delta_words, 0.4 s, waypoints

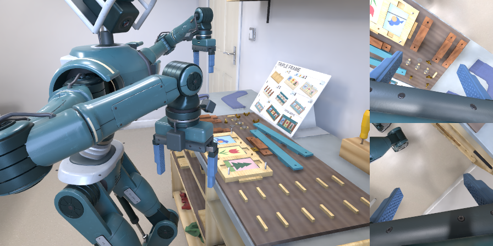R -8 321 518, 0 100 1, 89 0 -45, 110. L 74 215 1184, 0 100 -1, -50 1 87, 99. Base. Camera 515, -1 36 93, 100 2 0

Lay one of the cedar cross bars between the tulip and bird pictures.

R right 0 L right 5 down 75 away 32 ccw 26 B500500500
